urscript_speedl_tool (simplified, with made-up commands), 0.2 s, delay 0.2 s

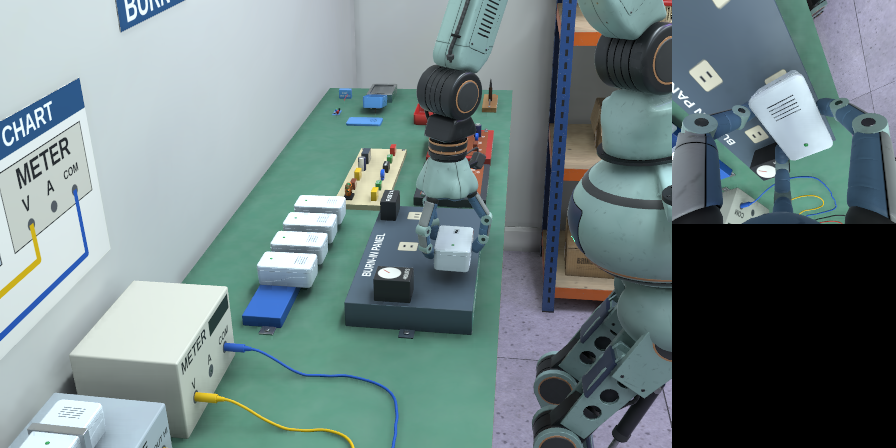R 150 603 1204, -1 100 0, 33 0 -95, 69, tips 0 -41 146, 42 24 147, -35 17 146. Base. Camera 706, -2 42 91, 100 5 0

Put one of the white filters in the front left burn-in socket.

speedl(in_tool([0.000, 0.002, 0.001, 0.00, 0.00, 0.00]), a=5)
rq_move(158)
set_thumb([0.000, 0.000, 0.000])
set_index([0.000, 0.000, 0.000])
set_middle([0.000, 0.000, 0.000])
set_base([0.000, 0.000, 0.00])
